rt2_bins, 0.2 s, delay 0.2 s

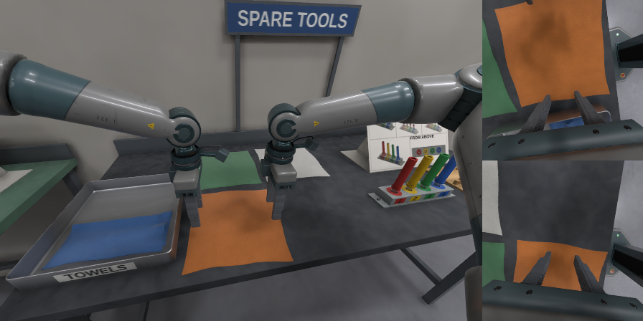R 496 -188 54, -1 0 -100, -99 10 1, 58. L 518 33 52, 0 0 -100, -99 10 1, 60. Base. Head -11 32. Camera 143 -19 449, 83 -17 -53, -20 -98 0

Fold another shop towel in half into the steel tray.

0 128 128 121 128 127 128 139 128 128 122 128 128 128 136 128 128 128 128 128
